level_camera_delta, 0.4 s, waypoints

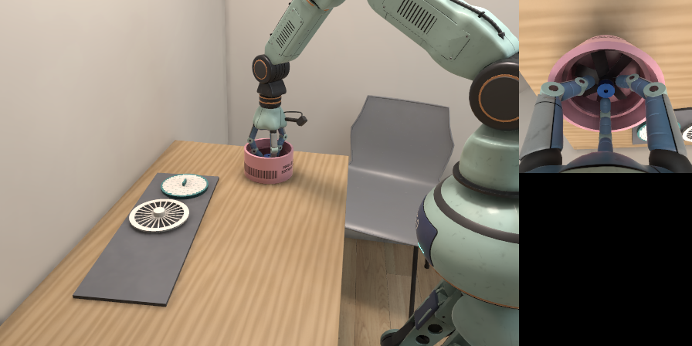R 32 539 1139, 0 100 0, -73 0 -68, 37, tips 0 -27 146, 23 13 147, -23 13 146. Base. Camera 598, 0 46 89, 100 -1 0

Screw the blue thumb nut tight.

R500500500501401500499t500499500i500500500m500501500 B500500500
